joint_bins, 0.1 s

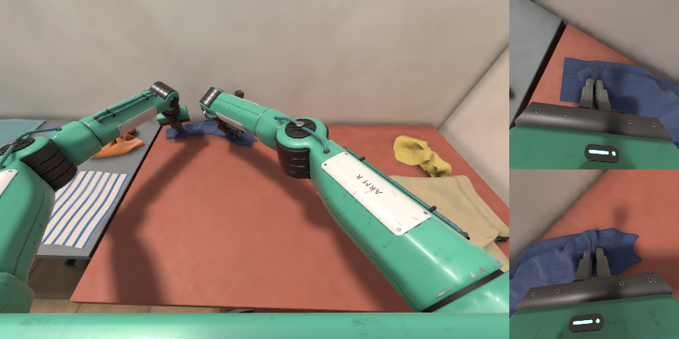R joints 83 -20 -104 21 -110 75 -97, 808 71 843, 38 -28 -88, -59 -81 1, 10. L joints 77 32 -81 59 62 -69 48, 838 318 843, 39 11 -91, 29 -96 1, 5. Torso joints 582. Base. Head 0 48. Camera 136 2 1371, 66 0 -75, 0 -100 0

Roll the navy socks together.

130 136 128 144 128 129 135 87 128 130 128 129 128 128 127 89 128 128 128 128 128 128
